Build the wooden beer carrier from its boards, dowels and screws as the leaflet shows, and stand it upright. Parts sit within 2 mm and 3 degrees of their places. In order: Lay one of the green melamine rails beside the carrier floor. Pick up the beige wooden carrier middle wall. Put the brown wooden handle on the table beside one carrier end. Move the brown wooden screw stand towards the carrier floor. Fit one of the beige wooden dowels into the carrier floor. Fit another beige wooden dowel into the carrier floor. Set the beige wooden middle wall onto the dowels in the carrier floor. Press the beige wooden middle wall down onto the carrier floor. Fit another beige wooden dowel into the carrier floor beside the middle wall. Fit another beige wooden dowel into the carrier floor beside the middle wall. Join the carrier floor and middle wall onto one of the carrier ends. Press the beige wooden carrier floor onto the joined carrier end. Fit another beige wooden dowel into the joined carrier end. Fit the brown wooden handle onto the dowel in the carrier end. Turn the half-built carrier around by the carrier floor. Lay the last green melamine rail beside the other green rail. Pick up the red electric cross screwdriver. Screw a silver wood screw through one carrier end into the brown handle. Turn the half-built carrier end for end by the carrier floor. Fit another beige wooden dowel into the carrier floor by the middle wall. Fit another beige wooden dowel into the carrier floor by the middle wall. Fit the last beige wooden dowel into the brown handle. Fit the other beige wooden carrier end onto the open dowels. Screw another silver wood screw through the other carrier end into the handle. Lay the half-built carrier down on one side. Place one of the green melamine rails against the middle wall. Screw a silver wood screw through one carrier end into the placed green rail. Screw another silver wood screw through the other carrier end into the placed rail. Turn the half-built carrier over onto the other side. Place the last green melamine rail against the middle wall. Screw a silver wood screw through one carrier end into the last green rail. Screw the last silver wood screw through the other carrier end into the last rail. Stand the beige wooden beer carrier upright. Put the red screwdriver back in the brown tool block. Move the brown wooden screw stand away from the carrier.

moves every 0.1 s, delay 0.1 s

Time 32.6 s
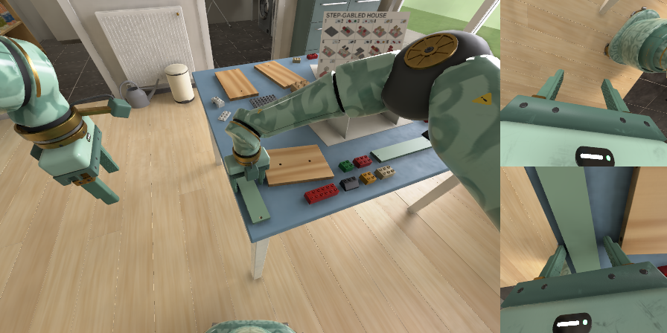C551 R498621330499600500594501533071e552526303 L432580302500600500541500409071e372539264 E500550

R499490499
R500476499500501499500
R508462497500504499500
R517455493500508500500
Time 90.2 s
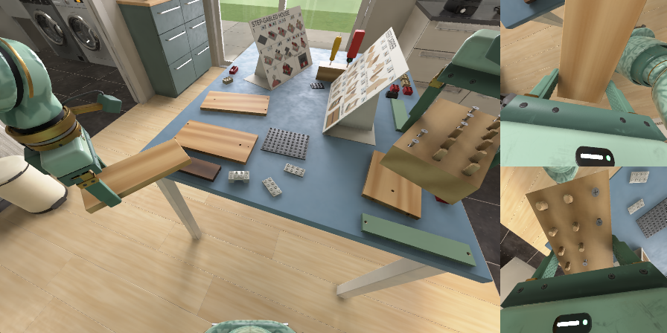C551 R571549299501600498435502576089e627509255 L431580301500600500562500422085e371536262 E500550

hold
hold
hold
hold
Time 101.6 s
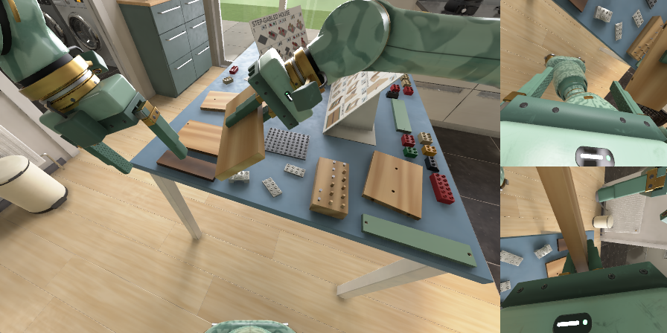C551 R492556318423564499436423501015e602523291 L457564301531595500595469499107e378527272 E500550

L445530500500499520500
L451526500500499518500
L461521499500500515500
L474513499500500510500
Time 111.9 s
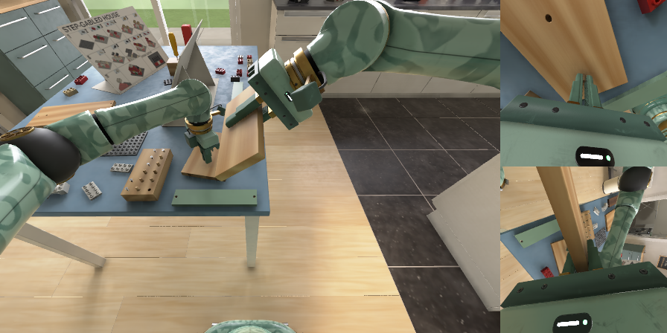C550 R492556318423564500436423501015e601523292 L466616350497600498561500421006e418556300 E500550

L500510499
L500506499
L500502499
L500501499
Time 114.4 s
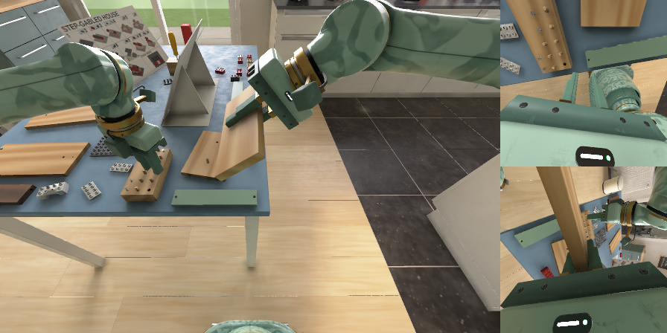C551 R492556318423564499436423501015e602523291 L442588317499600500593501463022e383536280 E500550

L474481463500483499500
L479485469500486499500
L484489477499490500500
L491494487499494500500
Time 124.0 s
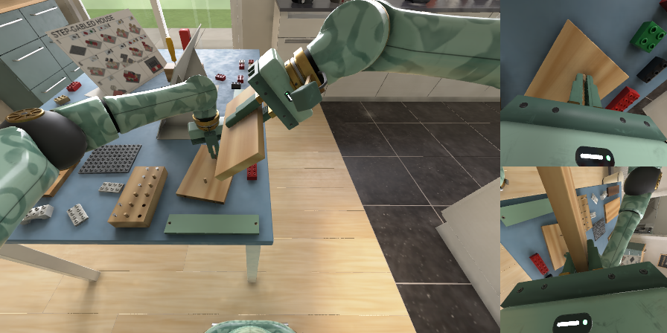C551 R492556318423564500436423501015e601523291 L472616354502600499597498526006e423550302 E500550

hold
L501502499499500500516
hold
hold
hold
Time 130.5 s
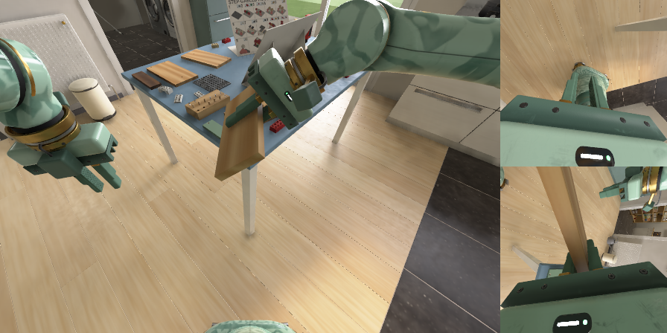C551 R492556318423564499436423501015e601523291 L431580301500600500597500526022e370530261 E500550

B504498504
B506497508
B509495512
B512493516
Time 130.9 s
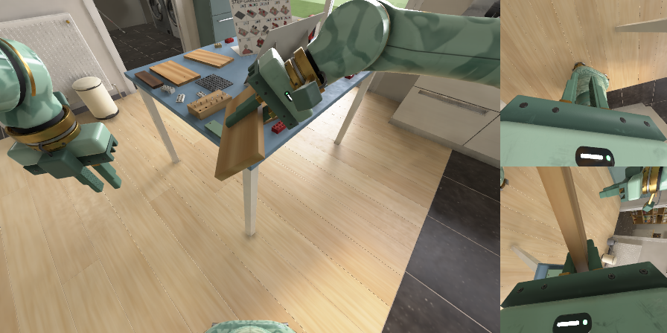C551 R492556318423564500436423501015e601523292 L431580301500600500597500526022e370530261 E500550

B514492519
B516491521
B518489524
B520488527
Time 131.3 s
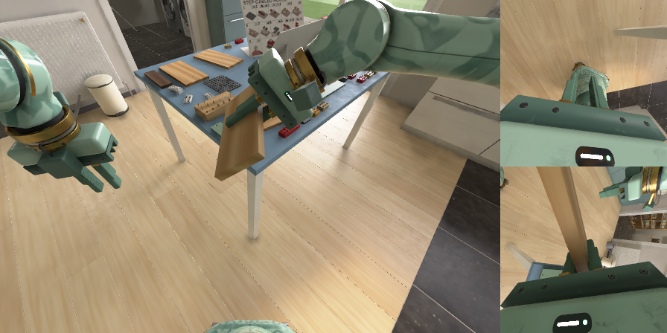C551 R492556318423564500436423501015e601523293 L431580301500600500597500526022e371530261 E500550

B521487529
B523486531
B524485532
B525485534
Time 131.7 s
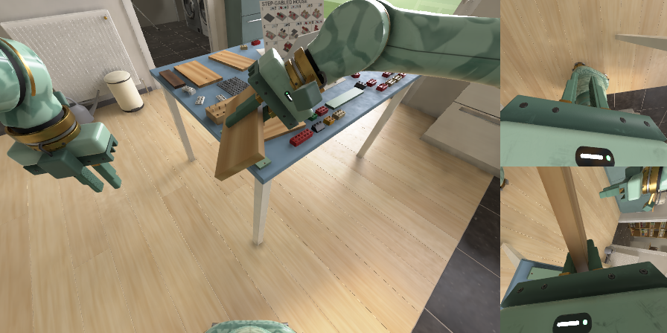C551 R492556318423564500436423501015e602523291 L431580301500600500597500526022e371530261 E500550

B526485535
B527484536
B528484536
B527484536
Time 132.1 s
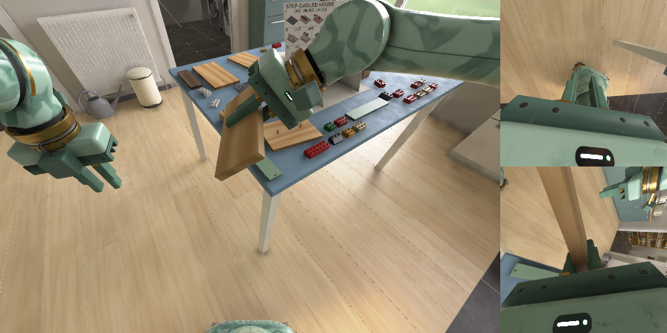C551 R492556318423564500436423501015e602523291 L431580301500600500597500526022e371530261 E500550

B526484536
B526485536
B526485534
B525485532
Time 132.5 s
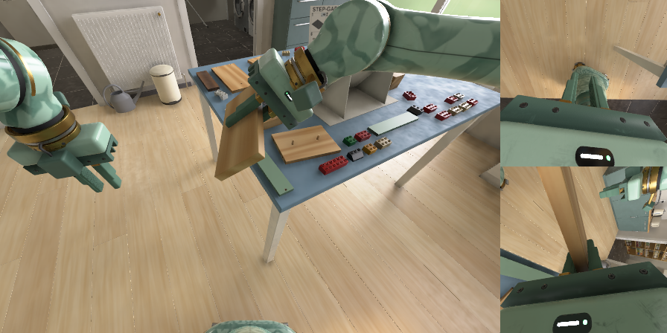C551 R492556318423564500436423501015e601523291 L431580301500600500597500526022e370530261 E500550

B523486531
B522487530
B520488527
B518489524
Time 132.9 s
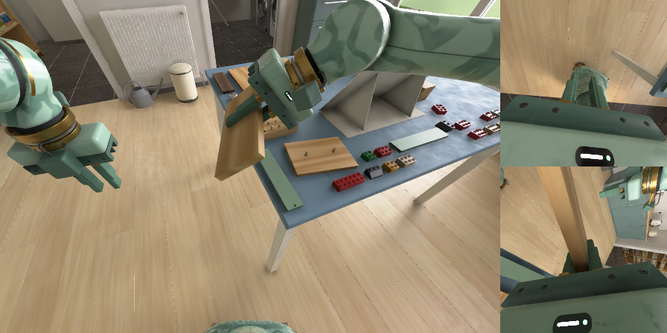C551 R492556318423564500436423501015e601523293 L431580301500600500597500526022e371530261 E500550

B516490522
B514492519
B512493516
B510494513
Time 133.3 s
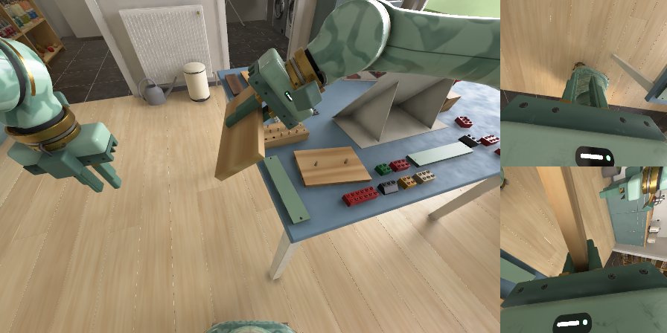C551 R492556318423564499436423501015e601523292 L431580301500600500597500526022e371530261 E500550

B507496509
B504497505
hold
hold
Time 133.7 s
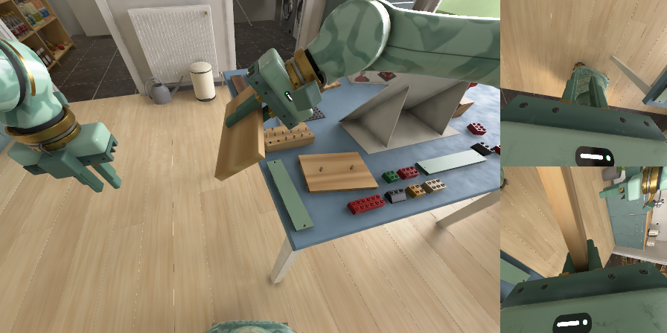C551 R492556318423564499436423501015e602523291 L431580301500600500597500526022e371530261 E500550

hold
hold
R506503502503497498500
R514506504506494495500
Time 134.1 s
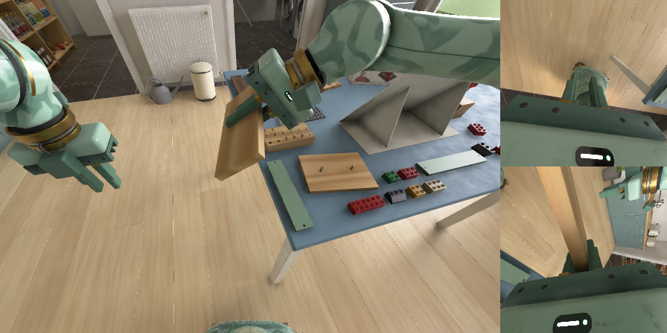C551 R493556319424565499435424499015e602523291 L431580301500600500597500526022e371530261 E500550

R520509506509492493500
R524510508511490492500
R525512509512488491500
R526512509511487491500
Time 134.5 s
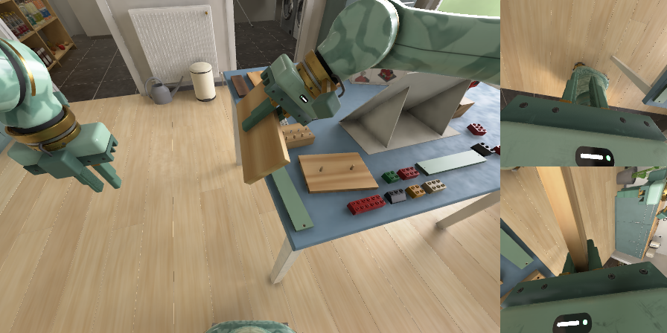C551 R501560321430571499430431481015e604523289 L431580301500600500597500526022e371530261 E500550

R526512509510487491500
R526512508510487491500
R525512508510487491500
R525512508510487491500
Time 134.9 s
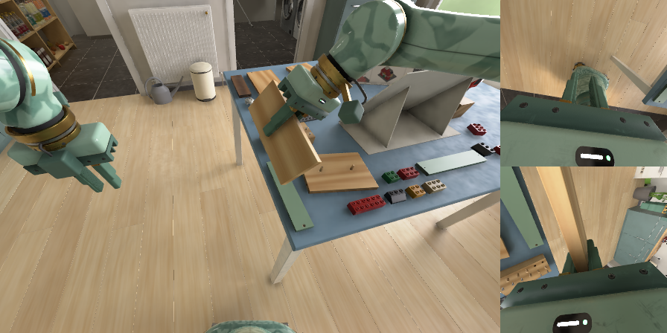C551 R513566326441581499428447455015e607523287 L431580301500600500597500526022e371530261 E500550

R526513508509486490500
R526513508508486490500
R526513508508486491500
R526512508508485491500
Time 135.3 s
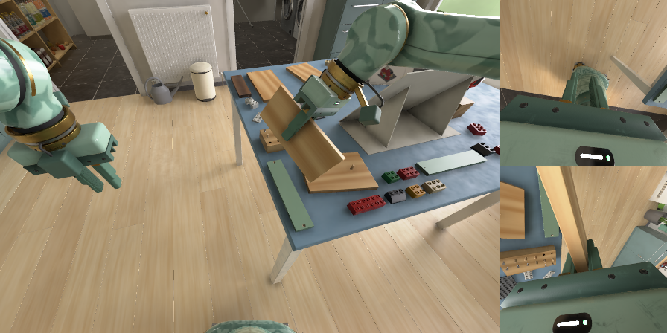C551 R522572329452587499433462437015e607522287 L431580301500600500597500526022e371530261 E500550

R526512508507485491500
R526512508506485491500
R526513508506484491500
R526513508506484491500
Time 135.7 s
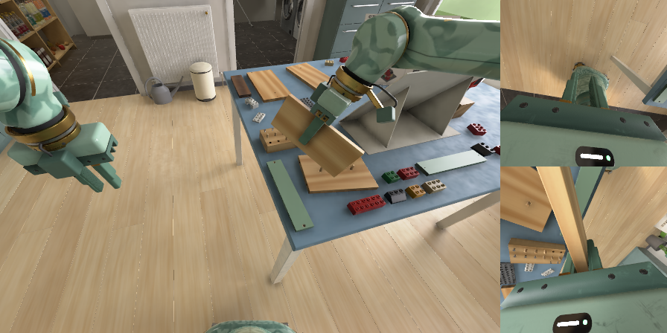C551 R534577333463593499445477420015e608521286 L431580301500600500597500526022e371530261 E500550

R526512507505484491500
R526512507504484491500
R526513508504484491500e498495500
R526513508504484491500
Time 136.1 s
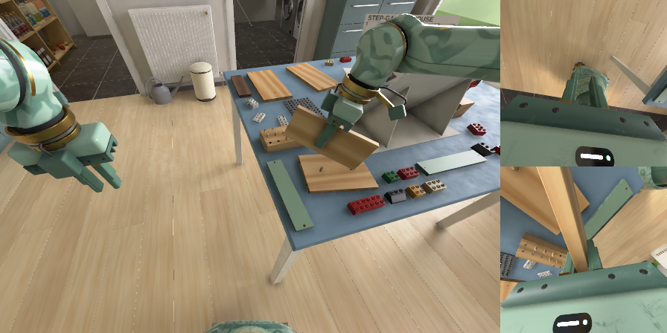C551 R545583336476597498464489408015e608521286 L431580301500600500597500526022e371530261 E500550

R527512508503483490500
R527512507503483490500
R527512507502484491500
R526513508501484492500
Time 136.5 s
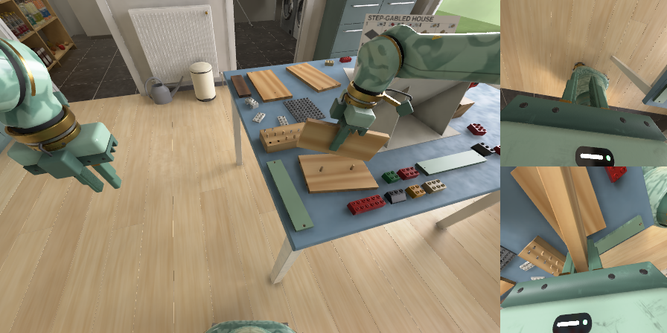C551 R557590340491600498489497401015e607520286 L431580301500600500597500526022e371530261 E500550

R524519507501485492500
R521526505501487493500
R513528503500492495500
R505525501
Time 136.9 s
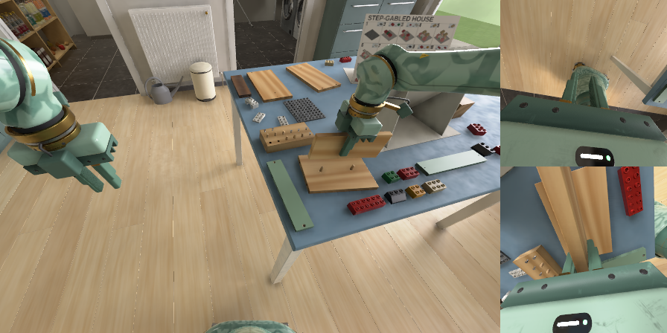C551 R566600343501600498508498400015e606523288 L431580301500600500597500526022e370530261 E500550

R500515499
R500505499
hold
hold
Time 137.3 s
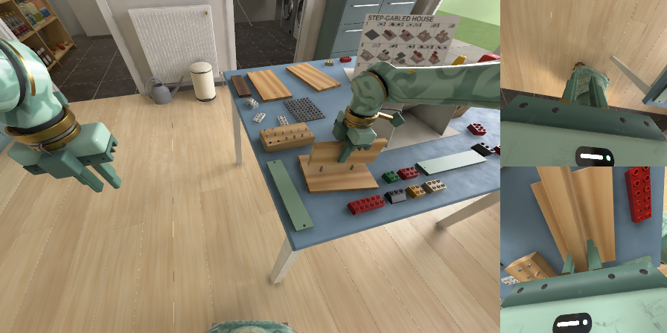C551 R566604343501600498508498400015e606525288 L431580301500600500597500526022e371530261 E500550

hold
hold
R500498500
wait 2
R499499500
hold
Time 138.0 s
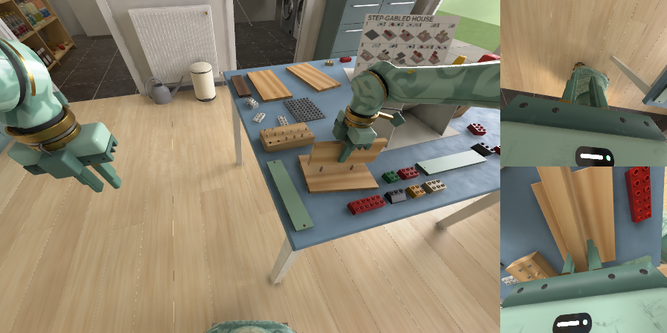C551 R566604343501600498508498400015e606525288 L431580301500600500597500526022e371530261 E500550

hold
R500502499501500500500
R500505499501501500500
R500507498
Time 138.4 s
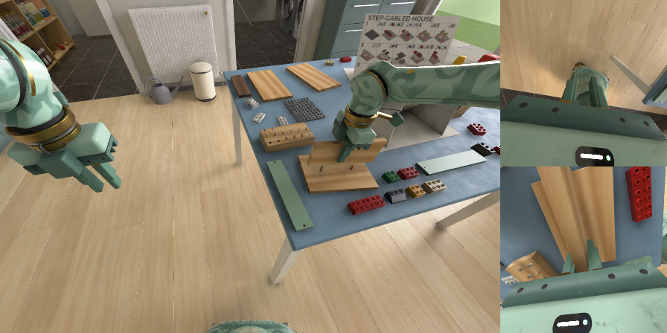C551 R566605343501600499507499400015e606526289 L431580301500600500597500526022e371530261 E500550

R499506499501501500500
R500506499
R500505499
R500504499
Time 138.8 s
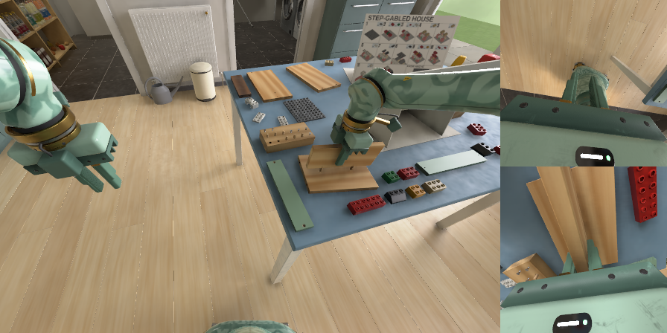C551 R566607343501600499506499400015e606527289 L431580301500600500597500526022e371530261 E500550

R500503499
R500503499
R500504499
hold
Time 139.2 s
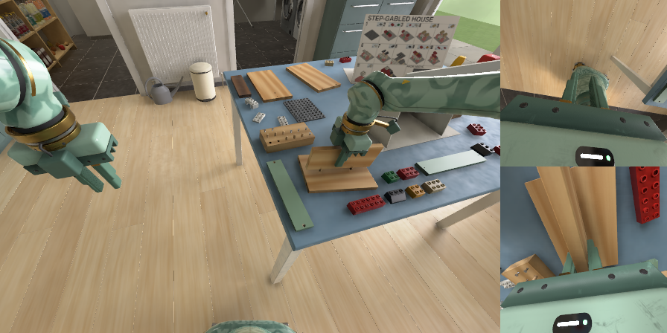C551 R566609343501600500506500400015e606528289 L431580301500600500597500526022e371530261 E500550

hold
R500503499499500500510
R500503499499500500507
hold
hold
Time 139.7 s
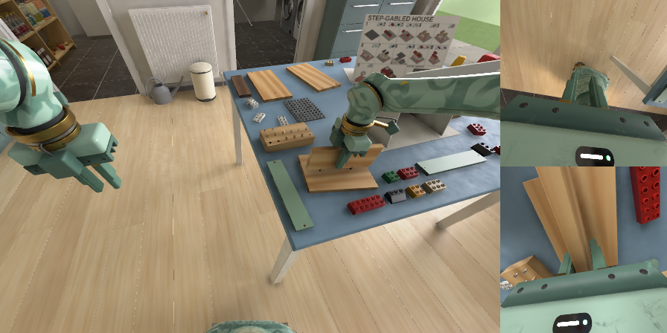C551 R566609342501600499506499400022e606528289 L431580301500600500597500526022e371530261 E500550

R501500500
R505506500501500501500
R508513501501500502500
R507514500
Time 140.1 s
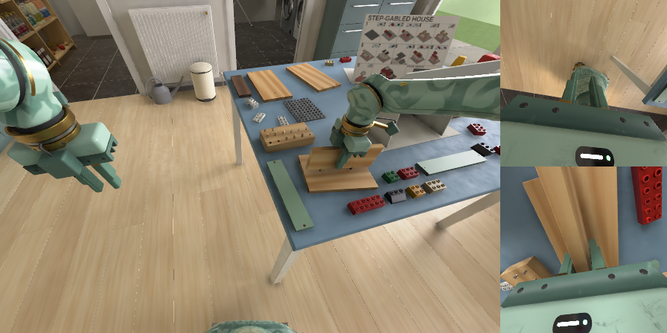C551 R567611343500600500506500400022e607530288 L431580301500600500597500526022e371530261 E500550

R503510500
R500509499
R500513499
R500514499
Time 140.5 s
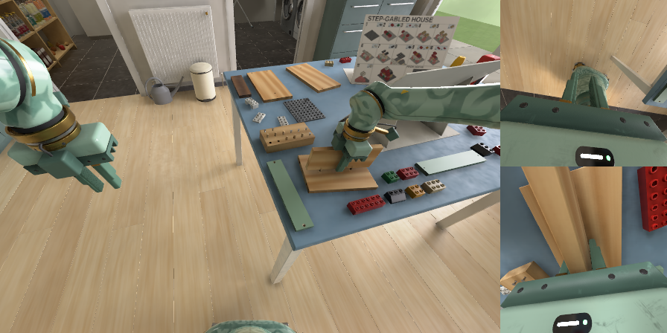C551 R568614344499600501506501400022e608531289 L431580301500600500597500526022e371530261 E500550

R500516499
R501517499
R501517498
R501517498
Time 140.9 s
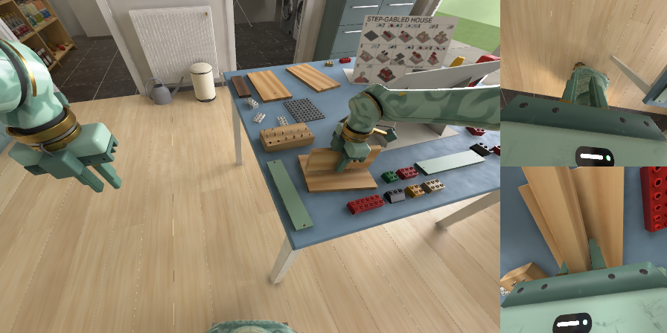C550 R568615344499600501506501400022e608532290 L431580301500600500597500526022e371530262 E500550

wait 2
R500507499499500500500
R497498500500500500500
R485494500501500497500
R471492498501500494500
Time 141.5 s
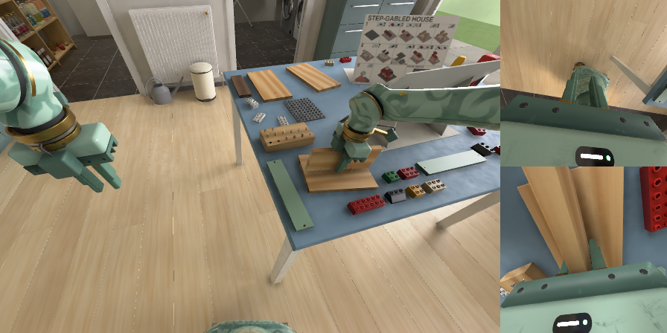C551 R567614343500600501506501400022e606531289 L431580300500600500597500526022e370529260 E500550

R465493496500500493500
R467498496499500494500
R480505498500500496500
R492511499
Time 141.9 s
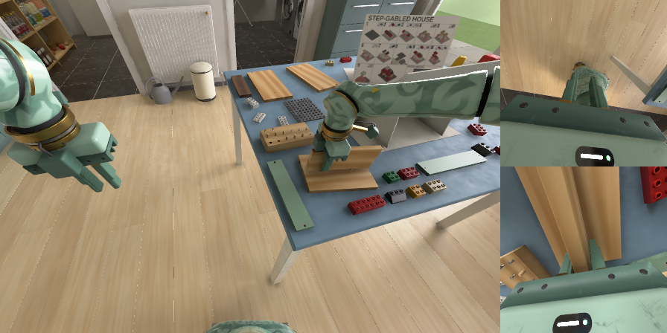C551 R554613342509600501506500400022e596529295 L431580301500600500597500526022e371529261 E500550

R499514499
R501515499
R502515498
R503515498
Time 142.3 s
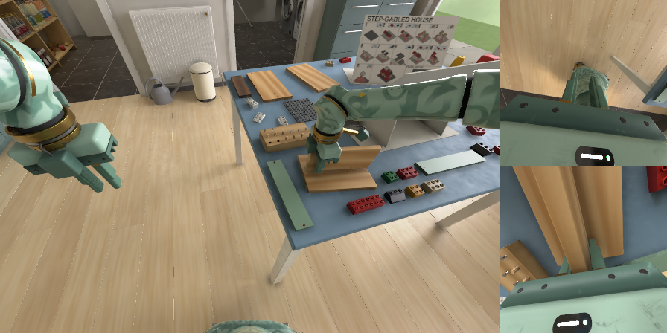C550 R552615343508600502506501400022e596531296 L431580301500600500597500526022e371530261 E500550

hold
hold
R502505499499500498500
R503498500500500500500e501494499
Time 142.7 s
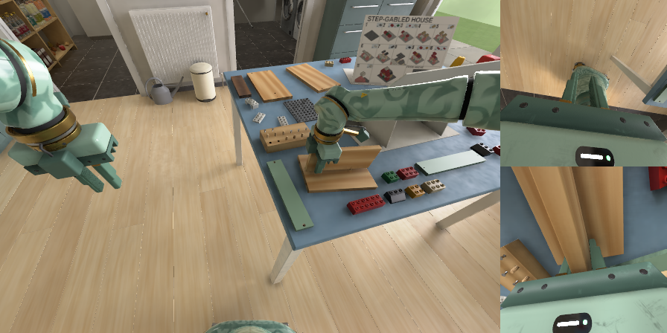C550 R552615343507600502506501400022e596531296 L431580301500600500597500526022e371530261 E500550

R520495502500500503500
R539493502500500506500
R549495501499500507500
R550497501499499508500
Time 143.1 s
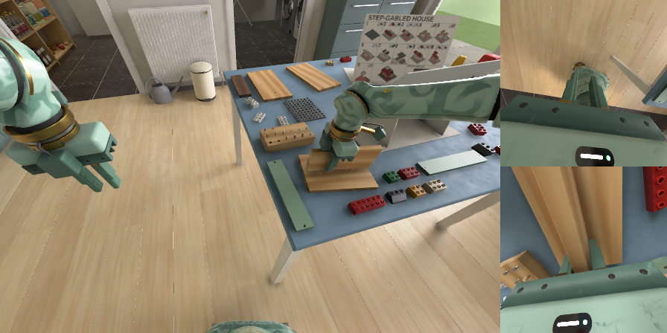C551 R562613343500600501506501400022e603530292 L431579300500600500597500526022e371529261 E500550

R550499502499499508500
R547501502499500507500
R530506500499500505500
R510511500
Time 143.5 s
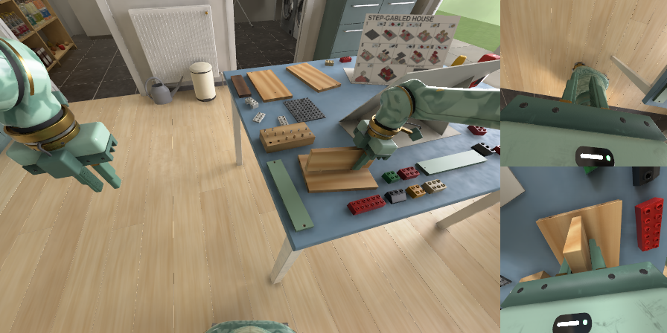C551 R583614344488599500507500400022e616533282 L431580301500600500597500526022e370530261 E500550

R500513500
R499516499
R499516499
R498516499
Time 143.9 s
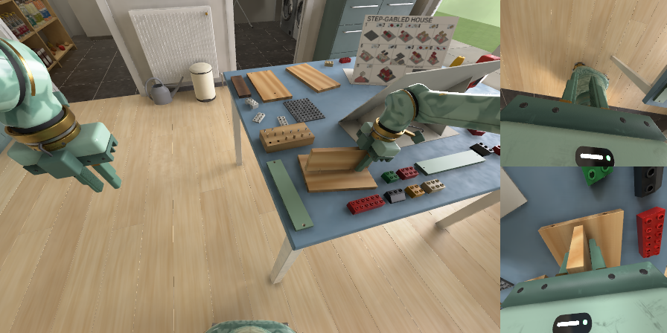C550 R584615345489599501507502400022e616534283 L431580301500600500597500526022e371530262 E500550

hold
R497515498
R497515498498500501500
hold
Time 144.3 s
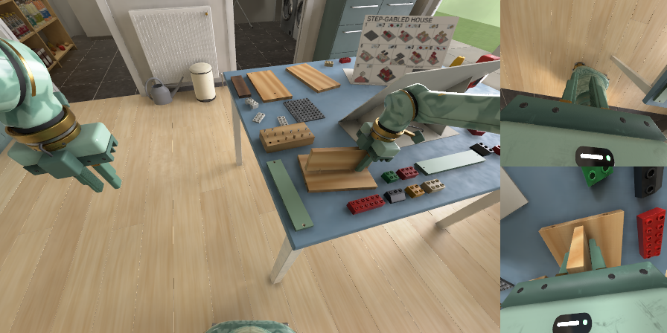C550 R584615345490599501506502400022e616534283 L431580301500600500597500526022e371530262 E500550

hold
R498506499499500501500
R496498500500500500500
R479495500500500497500
R460493498500500493500
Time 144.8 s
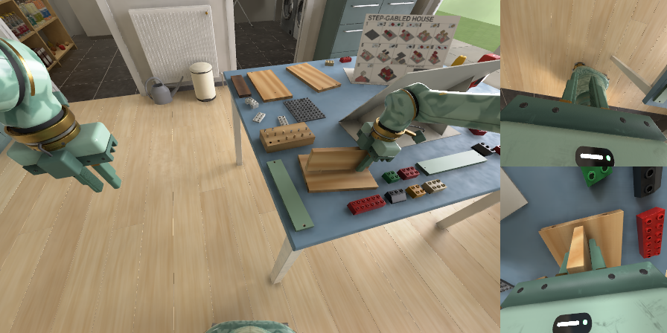C551 R583614344491600501506501400022e614533282 L431580300500600500597500526022e370529260 E500550

R451495495500500491500
R450497495500500491500
R452499496500499492500
R455501496501499492500
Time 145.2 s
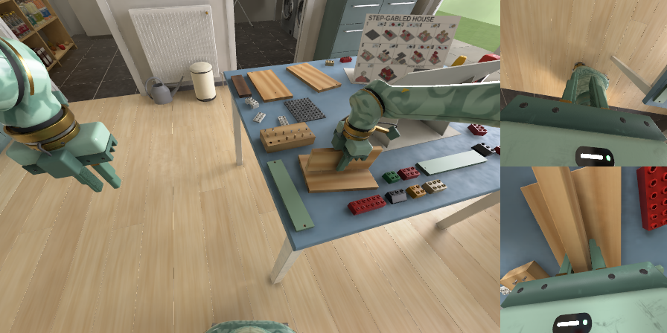C551 R563613343503600500506500400022e602529292 L431580300500600500597500526022e371529261 E500550

R471506497501500495500e474498514
R489512499
R499514500
R501516499
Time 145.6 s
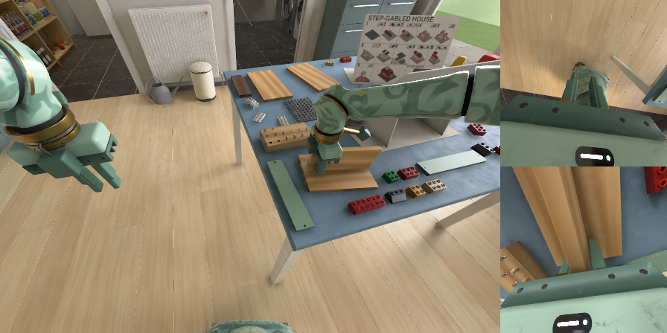C551 R552615342509600502506501400022e595530296 L431580301500600500597500526022e371530261 E500550

R503516499
R504515499
hold
hold
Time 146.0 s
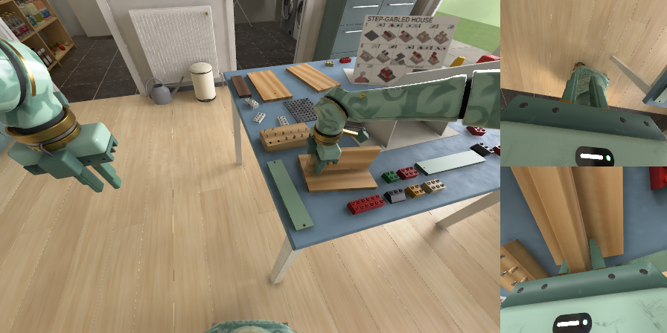C550 R552616343507600502506502400022e596530296 L431580301500600500597500526022e371530261 E500550

R502506500499500498500
R503497501500500500500
R520494502500500503500
R539493502499500506500
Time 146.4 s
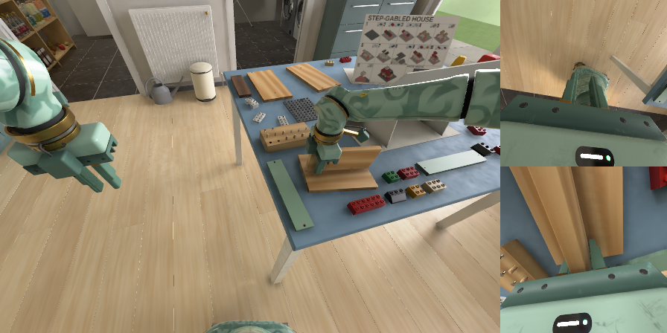C551 R552615342506600502506501400022e596530295 L431580300500600500597500526022e371530261 E500550

R550496501499500507500
R551498501499500508500
R550500502498500508500
R546501502499500507500
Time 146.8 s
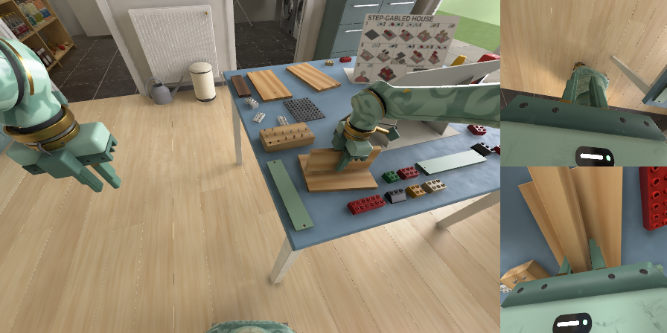C551 R570613343496600501506501400022e610531287 L431580301500600500597500526022e370529261 E500550

R530506500499500504500
R511511499
R500513500500500500500
R499516499
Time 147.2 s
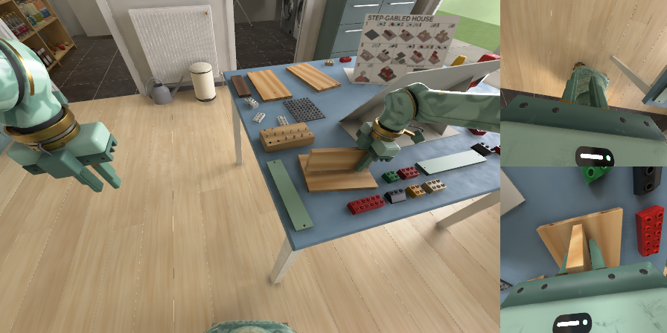C551 R583615344489599500506501400022e616534282 L431580301500600500597500526022e371530261 E500550

R499516499
R498516498
hold
hold
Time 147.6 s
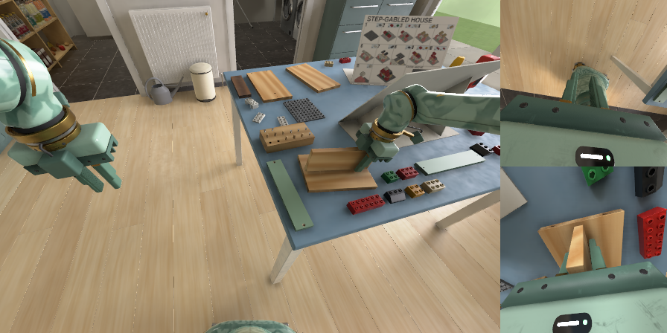C550 R584615345490599501506501400022e616535283 L431580301500600500597500526022e371530262 E500550

R498506499499500501500
R496497500500500500500
R479494500501500497500
R461493497501500493500
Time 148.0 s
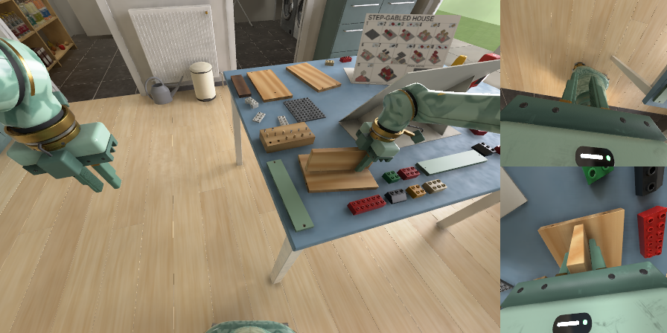C551 R580614344492600501506501400022e614533282 L431580300500600500597500526022e370529260 E500550

R451495495500500491500
R451497496500500491500e467489523
R451499497500500492500e462490524
R455501496500500492500
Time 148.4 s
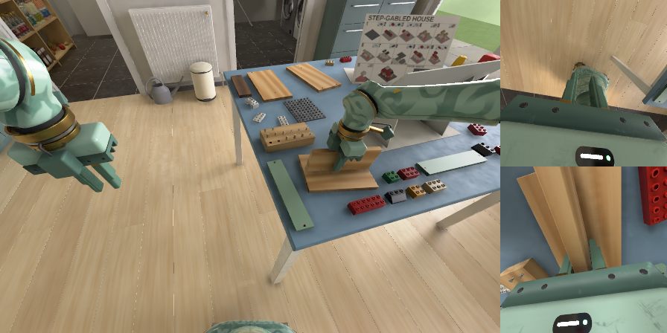C551 R563613343504600501506501400022e605530290 L431580301500600500597500526022e371530261 E500550

R471507497
R489512499
R500514499
R502515499
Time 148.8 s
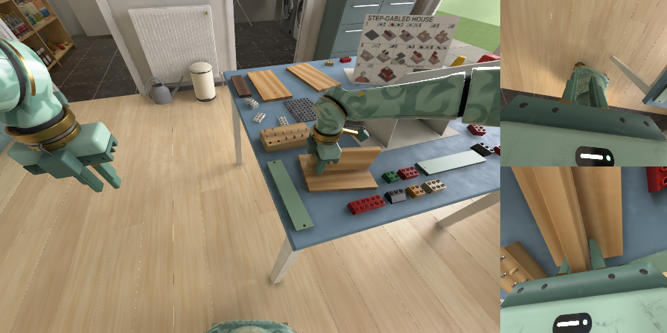C551 R552616343508600501506501400022e595530297 L431580301500600500597500526022e371530261 E500550

R503516499
hold
R504515498
hold
